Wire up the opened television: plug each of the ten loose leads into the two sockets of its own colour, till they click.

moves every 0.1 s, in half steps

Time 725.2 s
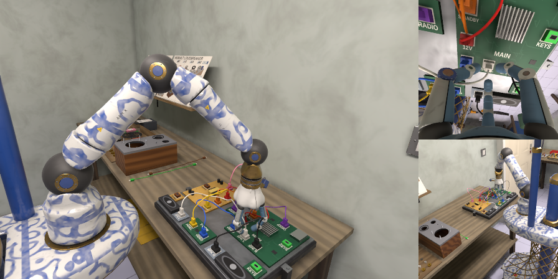C519 R533624404498600502531502405032t500476646i521512646m479512646e470510405

R500480500
R500458500
R498442499
R498430499
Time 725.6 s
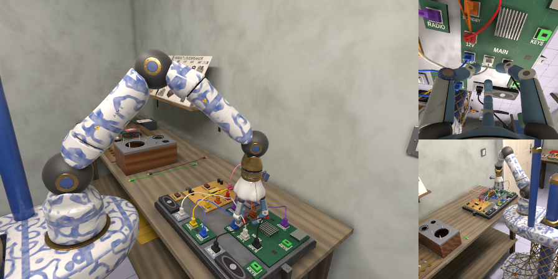C519 R533616404498600502531502405032t500476646i521512646m479512646e467506404

R497414501500494500500
R495402502500486500500
R492392505500468500500
R486390510500450500500
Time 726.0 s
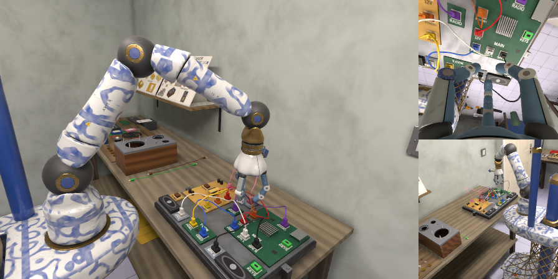C519 R532595404499600502543502410032t500476646i521512646m479512646e458499401

R463408521501440498500
R435432534499434497500
R410466544498432499500
R397494550498432499500
